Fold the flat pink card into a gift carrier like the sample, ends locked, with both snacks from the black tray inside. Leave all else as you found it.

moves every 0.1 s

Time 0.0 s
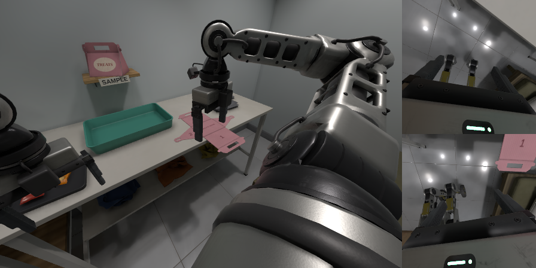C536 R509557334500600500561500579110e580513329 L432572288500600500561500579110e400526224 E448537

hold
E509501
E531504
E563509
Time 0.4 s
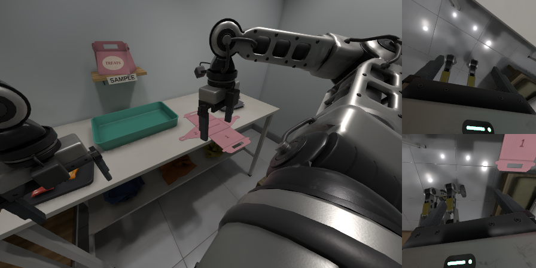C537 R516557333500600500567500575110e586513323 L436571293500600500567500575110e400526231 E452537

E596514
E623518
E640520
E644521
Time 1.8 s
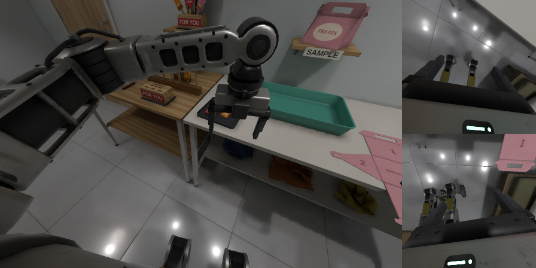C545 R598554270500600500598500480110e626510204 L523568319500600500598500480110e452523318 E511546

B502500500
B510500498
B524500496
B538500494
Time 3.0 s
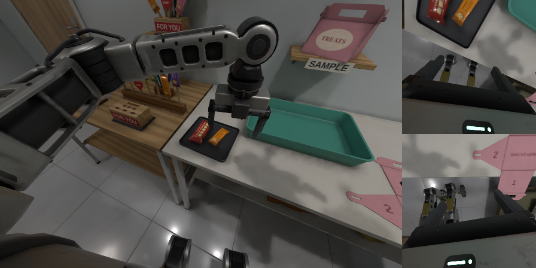C545 R598554270500600500598500480110e625510203 L523568319500600500598500480110e451523317 E511546

hold
hold
hold
hold
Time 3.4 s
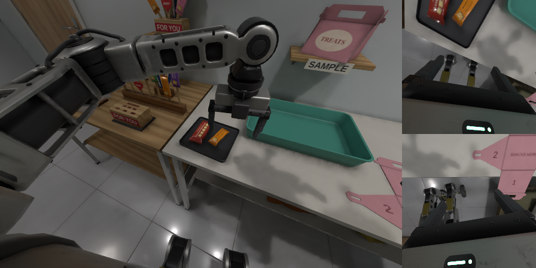C545 R598554270500600500598500480110e626510204 L523568319500600500598500480110e452523318 E511546

hold
hold
R497504505500501500500 L497503504500501500500
R493510511500503500460 L493507508500502500481
R488516518500505500460e494472517 L489510512500503500500
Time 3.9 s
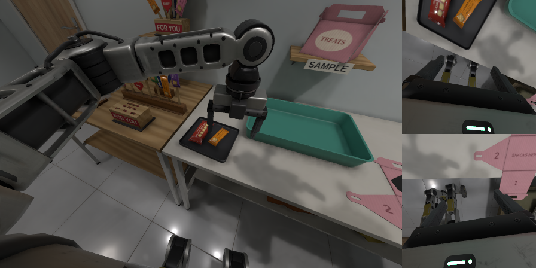C545 R597556273500600500598500478096e626509207 L522570320500600500598500479093e450524319 E511546

R484520524500506500460e490459524 L487512515500503500472
R479524530500507500460e485455539 L483514519500504500500
R476530536501508500460e483462552 L480518522500505500500
R474533539501508500483e481472560 L477520525500505500500
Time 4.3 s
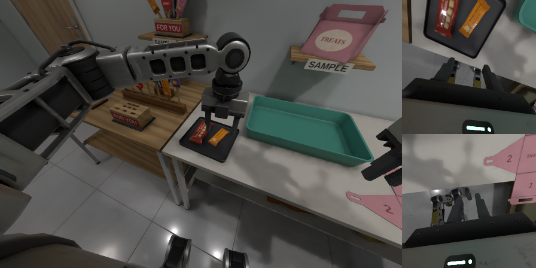C545 R589566285501600499595499468029e620491224 L515576328500600500596500473065e444528319 E511546

R473533539501509501500 L476522527500505500500
R473533539501509501500e483500561 L476522527500506500500
R474533539501509500500e489516557 L477520526500506500500
R476531537501508500500e492524550 L480518522500505500500
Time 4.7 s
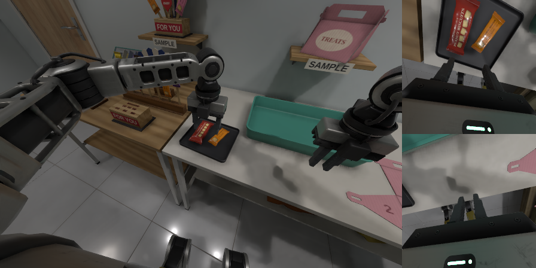C545 R577581301501600499590499456021e613490250 L504585340500600500594500465065e436532318 E511546

R478528533501508501500 L483515520501504500500
R483521525501506501500 L486512515
R489513517501504500500e491509519 L490508510500502500500
R495506510e499510509 L495505506
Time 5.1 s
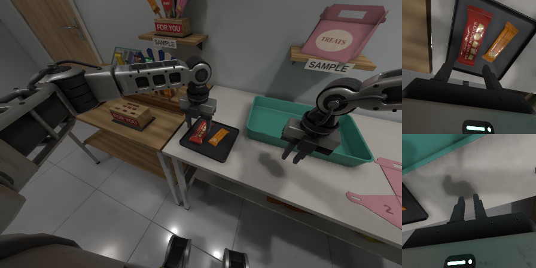C545 R570590312500600499586500449021e608497265 L498591346500600500592500460065e432535317 E511546

R498503505501501500500e503509503 L498502503
hold
hold
L500500500
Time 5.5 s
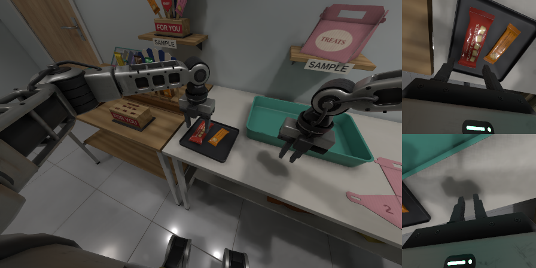C545 R569591313500600500585500448021e608499266 L498591347500600500592500460065e432535317 E511546

hold
R502500498 L500501501500500500495
R506499493 L502503504500501500500
R513497487 L504505507500501500496
R521494477 L505506508500501500500
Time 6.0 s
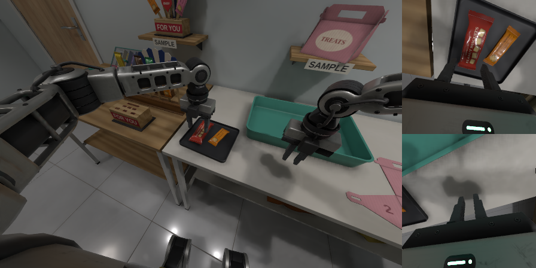C545 R572591311500600500585500448021e611499262 L498592349500600500591500459057e434535317 E511546

R529491468 L505507509500501500500
R535490462 L505508511500502500500
R539489458 L505509512
R540489457e528528431 L505510510
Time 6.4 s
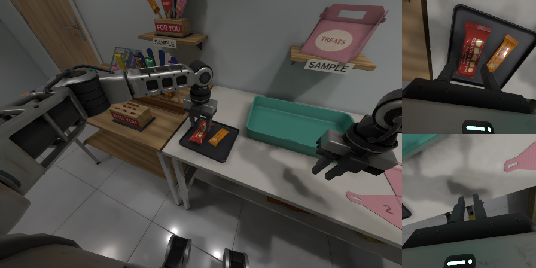C545 R586586295500600501585501448021e622501240 L501596354500600500590500457057e438537318 E511546

R538490459e523543431 L504510507501501500500
R531492465e515553441 L502508504
R524493472e507566456 L501506502
R521494476e499575469 L501506502
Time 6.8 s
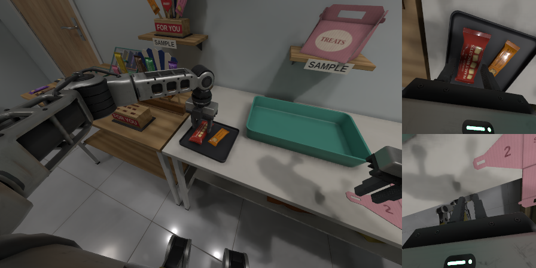C545 R600582280499600501585501448021e630525214 L502600356500600500590500456057e440539318 E511546

R522503474e490576471 L501507501
R524516469e482561467 L500508501
R518528471e481537466 L500509500
R508537480e485519473 L500509500500500500495
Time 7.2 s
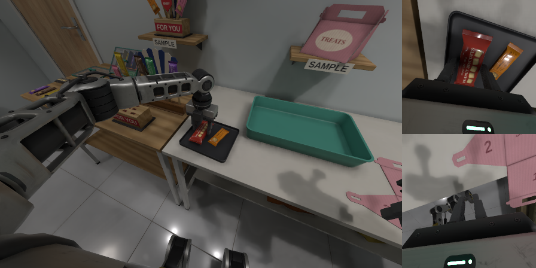C545 R608588269499600501585501448021e623551200 L502603356500600500590500456057e441540318 E511546

R501535488e490510483 L500507500
R499526493
R500514496 L500500500500500500495
hold
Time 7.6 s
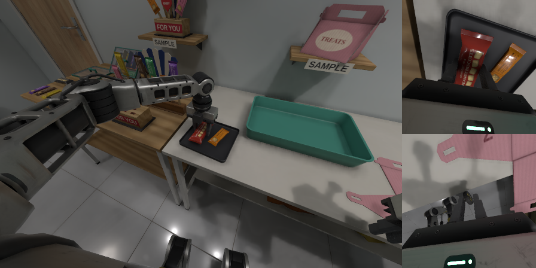C545 R608600265500600500585500448021e620555194 L502605356500600500590500456048e441541318 E511546

R500501500 L500500500500500500495
hold
hold
R499500501501501500500 L500499500
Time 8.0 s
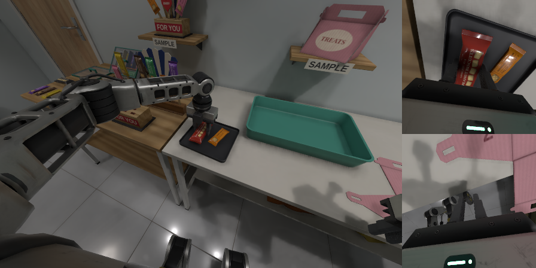C545 R608600265500600500585500448021e620555194 L502605356500600500590500456046e441541318 E511546

R494498506505503502500 L499495500500500500495
R487495513511505505500 L497489499
R477492523520508509500 L495484497
R469490531525510511529 L494481496
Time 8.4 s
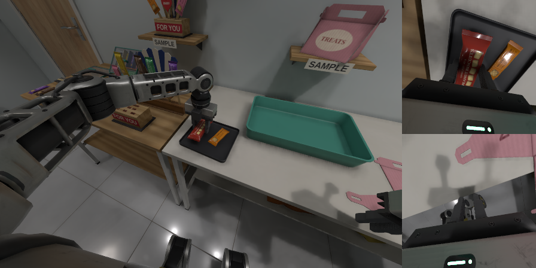C545 R600598272492597522579520442021e616560192 L500600355500600501590500456045e439539318 E511546

R462489538524510510500 L492477495499500500505
R457490541519508508500 L490475495e488485500
R462493536510505505500 L487482493500501500500
R470497528502502502500e518495539 L485489491500502500500
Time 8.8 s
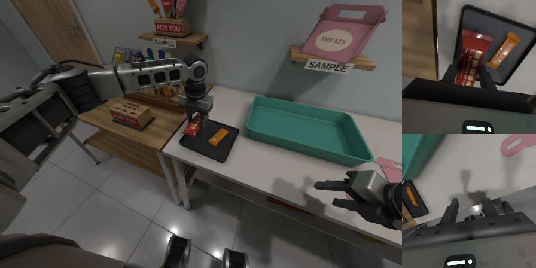C545 R584594288486589544570540441050e615567197 L496591352500600500590500455045e434534317 E511546

R475500523498500500500e516495544 L484493490
R477501522496500499500e507507548 L483493490500501500500
R475502524496500498500e494521554 L481494489500502500500
R472501526496500499500e484527556 L480494489
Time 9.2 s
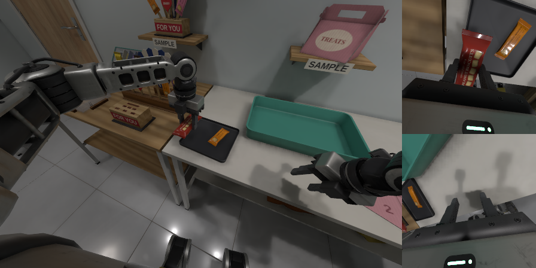C545 R573595298488591539571536439050e618570218 L488588348500600501588500453045e425533315 E511546

R468500529495500499500 L478493487499502500500
R462499534494499498500e475515569 L474492484499502500500
R456498539493499497500e476497576 L470493483500502500500
R453497540491499497500e478481576 L471494484500502501500
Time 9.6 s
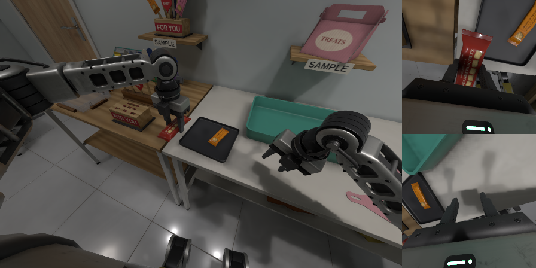C545 R556594314490595530572527436050e608576248 L476585341500600501587500451045e413532310 E511546

R453497539491498497500e476470571 L474494485499503501500
R454497539490498497500e472464565 L479495487
R454496539490499497500e464462559 L482496489500501500500
R454496539490499497500e452470550 L486497492500501500500
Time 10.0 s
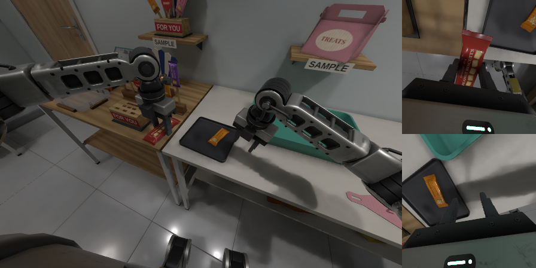C545 R536593331496599515574513435050e595561277 L467583336500600500586500448045e403531305 E511546

R455496537490498497500 L490497494
R459497534491498498500 L495499497
R466497528493499499500
R476498519495500499500
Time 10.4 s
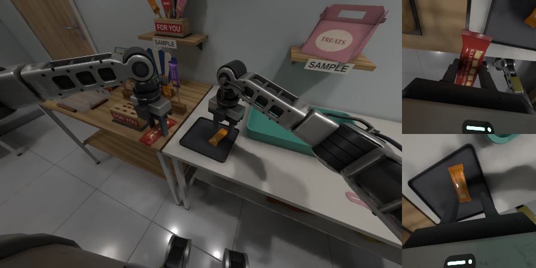C545 R520591344500600502576501435050e571551291 L465583335500600500585500448045e401531303 E511546

R485499512
R492500506499499501500
R497501503
hold
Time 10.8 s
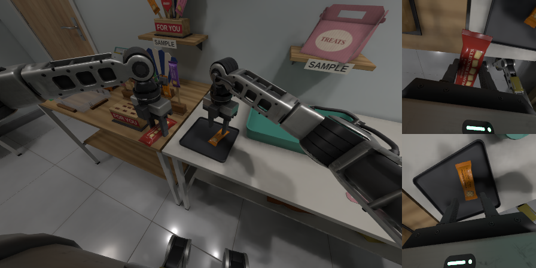C545 R517591347500600500576500436050e564549294 L465583335500600500585500448045e401531303 E511546

hold
R502505503500500500495
R505511506
R506515508500499500500
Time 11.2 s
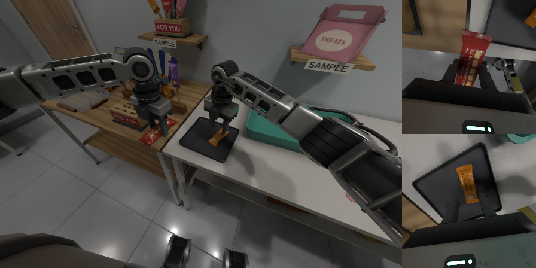C545 R518594348500600500577500436045e564549293 L465583335500600500585500448045e401531303 E511546

R506517508
R504518505500499500500
R502518502
R500516501
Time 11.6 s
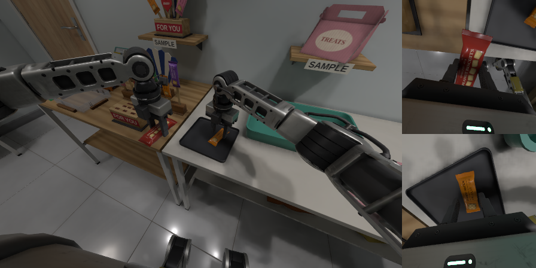C545 R519602350500600500577500437045e563551293 L465583335500600500585500448045e401531303 E511546

R500513501
R500507500
hold
R500500500
R500500500500500500495
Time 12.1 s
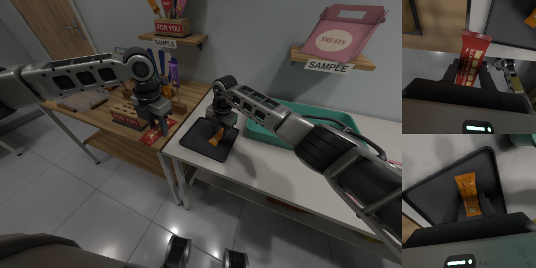C545 R519605350500600500577500437045e562553292 L465583335500600500585500448045e401531303 E511546

hold
hold
R500500500500500500495
hold
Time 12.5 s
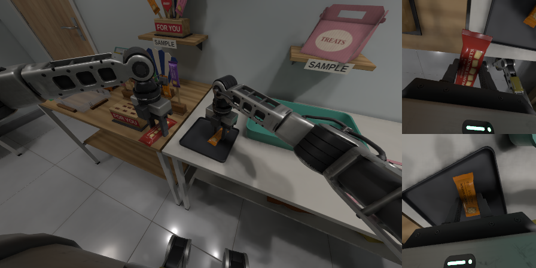C545 R519605350500600500577500437035e562553292 L465583335500600500585500448045e401531303 E511546

R500500500500500500495
hold
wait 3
R500493498
R501484496
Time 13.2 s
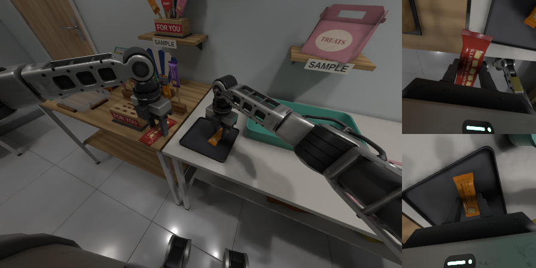C545 R519604350500600500577500437035e563552292 L465583335500600500585500448045e401531303 E511546

R502472491e511495500
R503465483500499500500
R506468469500498500500e530492497
R508476456500497500500e541487494
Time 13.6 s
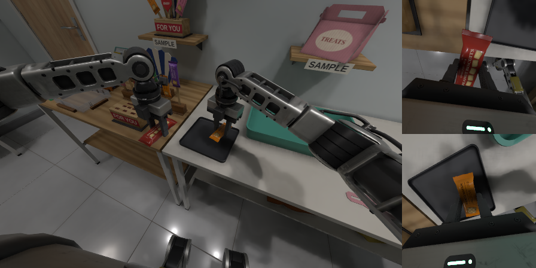C545 R521591342500600501578501438035e571550292 L465583335500600500585500448045e401531303 E511546

R510484447499496500500e544484491
R510488445499496500500e541479490
R509490448498496500500e535475490
R507492455498497500500e527483490
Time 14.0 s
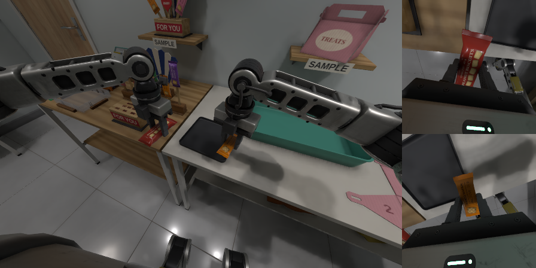C545 R525584320500600501582501443035e589541288 L465583335500600500585500448045e401531303 E511546

R505494467499498500500
R503497479
R502499490499499500500
R501500496
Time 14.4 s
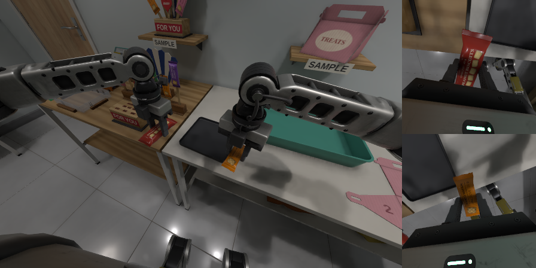C545 R526583310500600501583500445035e593539286 L465583335500600500585500448045e401531303 E511546

R500500498
hold
hold
hold
B500500498
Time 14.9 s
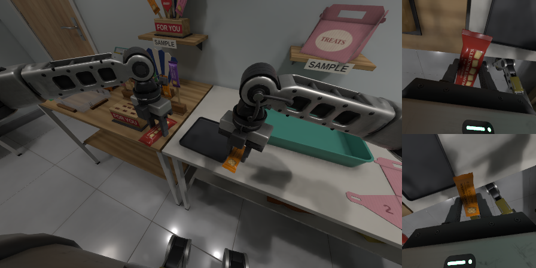C545 R526583309500600500583500445035e594539285 L465583335500600500585500448045e401531303 E511546

B500500493
B501500486
B502500478
L501500500500501500500 B503500470
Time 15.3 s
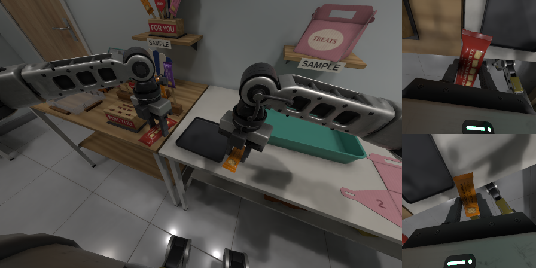C545 R527583309500600500583500445035e594539285 L465583335500600500585500448045e401531303 E511546

R501500500 B504500463
B505500456
B506500450
B506499444
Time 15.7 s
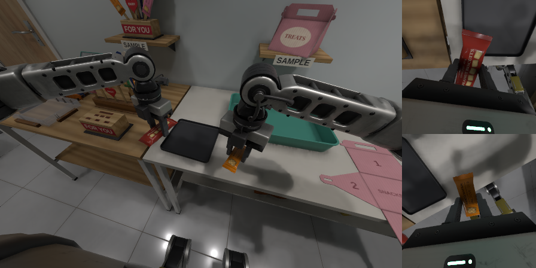C545 R527583309500600500583500445035e594539285 L466583335500600500585500447045e401531303 E511546

B507499438
L501499500 B507500433
B508500429
B508499425
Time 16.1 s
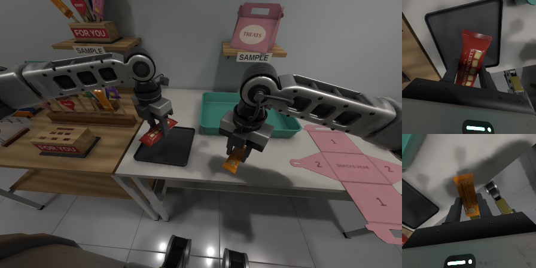C545 R527583309500600500583500445035e594539285 L466583335500600500585500447045e401531303 E511546

R501500500 B509499422
L501500500 B509499420
B509500418
B509500416
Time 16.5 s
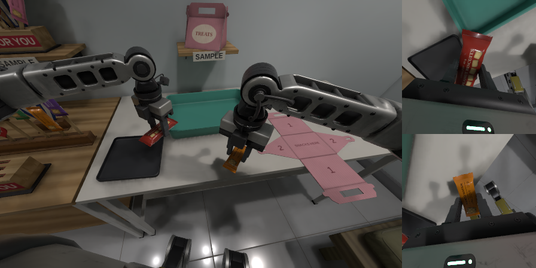C545 R527583309500600500583500445035e594539285 L466583335500600500585500447045e401531303 E511546

B509499416
B509499417
B509499418
B508499420
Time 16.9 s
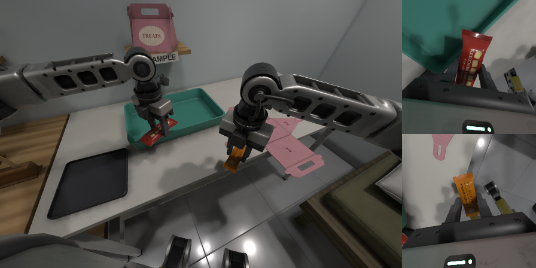C545 R527583309500600500583500445035e594539285 L466583335500600500585500447045e401531303 E511546

B508499422
B508500425
B508500429
B507500434
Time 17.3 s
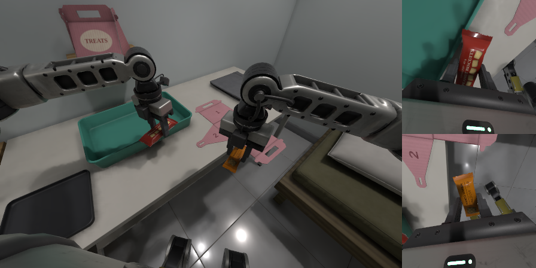C545 R527583309500600500583500445035e594539285 L466583335500600500585500447045e401531303 E511546

B507499439
B506499445
L499500500 B505500451
B504500457
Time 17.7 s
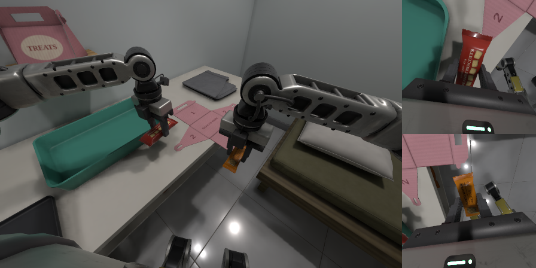C545 R527583309500600500583500445035e594539285 L466583335500600500585500447045e401531303 E511546

R499499500 B504500464
B504500471
B503500478
R499500500 L499500500 B501500486
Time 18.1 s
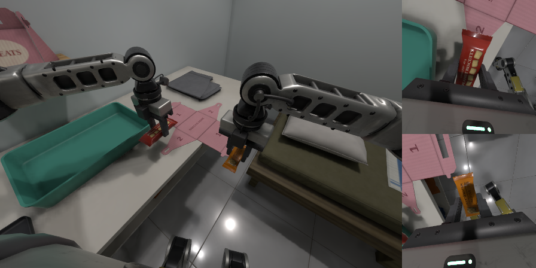C545 R527583309500600500583500445035e594539285 L466583335500600500585500447045e401531303 E511546

B501500494
B506500499
B518500500
B534500500
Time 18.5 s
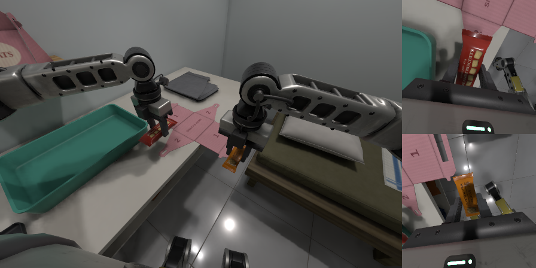C545 R527582310500600501583500445035e594539286 L466582335500600500585500447045e401531303 E511546

B547500500
B555500500
L500500500 B558500500
B556500500
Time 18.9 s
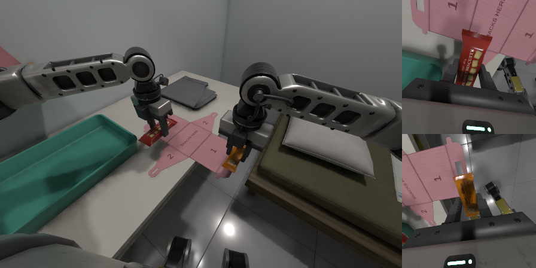C545 R527583310500600500583500445035e594539285 L465583335500600500585500447045e401531303 E511546

B549500500
B538500500
B525500500
hold
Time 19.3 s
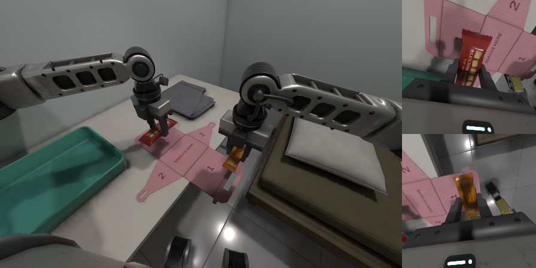C545 R527583309500600500583500445035e593539285 L465583334500600499585500447045e401531302 E511546

hold
hold
hold
hold
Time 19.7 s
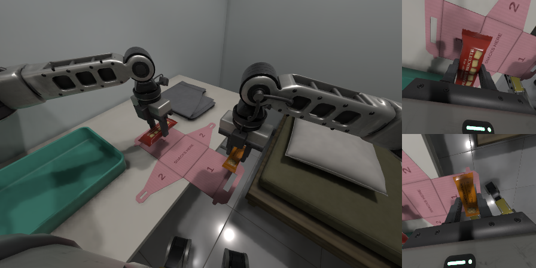C545 R527583309500600500583500445035e594539285 L465583335500600500585500447045e401531303 E511546

hold
hold
L507500498
L515500496
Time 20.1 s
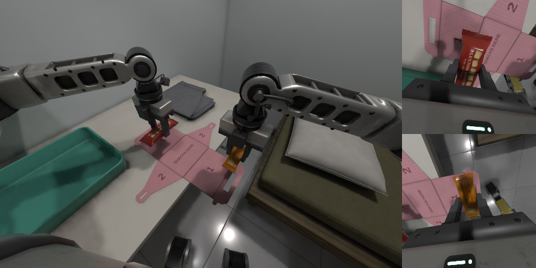C545 R527583309500600500583500445035e594539285 L467583334500600500585500447045e402531303 E511546

L525501494500501500500
L533506492500502500500
L533521492500503500500
L527535493500503499500
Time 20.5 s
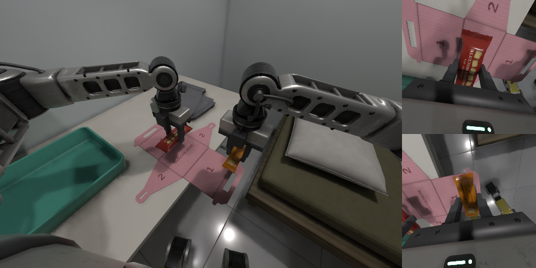C545 R527583310500600500583500445035e593539285 L480589331499600500583500444045e410533309 E511546

L518538496501503499500
L511533498
L506525498500502500500e506507502
L503517499e503504501
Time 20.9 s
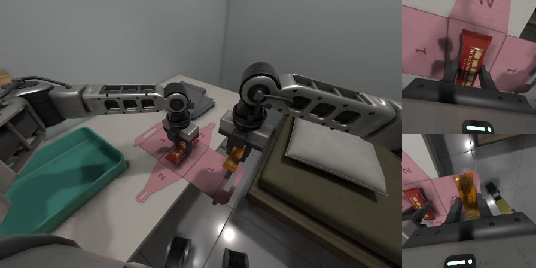C545 R527583309500600500583500445035e594539285 L485601330500600500582500442045e415539311 E511546

L501512500
L501510500
L500506500
hold
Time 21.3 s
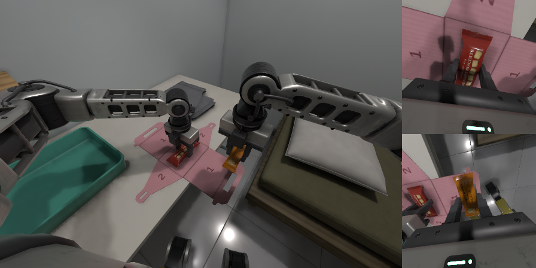C545 R527582310500600500583500445035e594539285 L485605330500600500581500442045e416541311 E511546

hold
L500501500500500500510
L500500500500500500508
L500500500
hold
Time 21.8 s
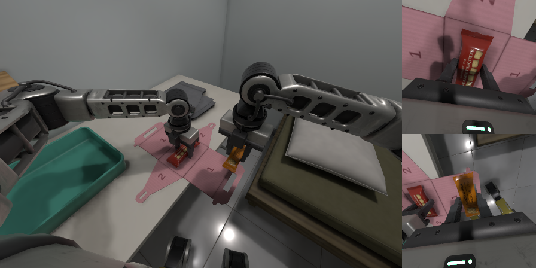C545 R527582309500600500583500445035e594539285 L485605330500600500581500442053e416541311 E511546

L500496500
L500490500
R496500502 L495483503
R489500505 L486478509
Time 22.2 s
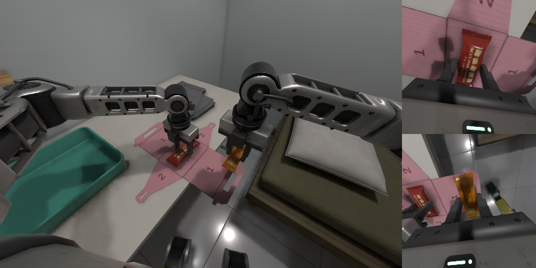C545 R526582310500600500583500445035e593539286 L484601330500600500581500442053e415539311 E511546

R478500510 L474481518500500500495
R466500516500501500500 L464490526
R456500522 L458499530500500500495
R450500525500501500500 L456503531
